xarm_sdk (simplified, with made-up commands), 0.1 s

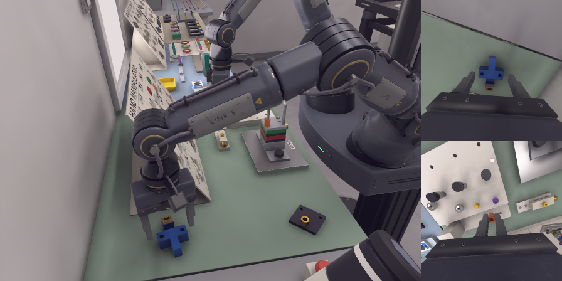R 439 -147 854, 0 0 -100, 25 97 0, 14. L 629 318 829, 0 0 -100, 97 23 0, 76. Base. Camera 587 753 1323, -10 -82 -56, -99 14 -4
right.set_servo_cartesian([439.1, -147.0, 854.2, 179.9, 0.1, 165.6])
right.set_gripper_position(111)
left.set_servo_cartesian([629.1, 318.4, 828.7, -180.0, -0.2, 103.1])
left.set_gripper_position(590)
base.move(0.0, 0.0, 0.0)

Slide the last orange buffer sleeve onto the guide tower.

right.set_servo_cartesian([417.7, -110.9, 889.5, 179.9, -0.2, 165.1])
right.set_gripper_position(0)
left.set_servo_cartesian([629.2, 318.7, 828.6, -180.0, -0.2, 103.1])
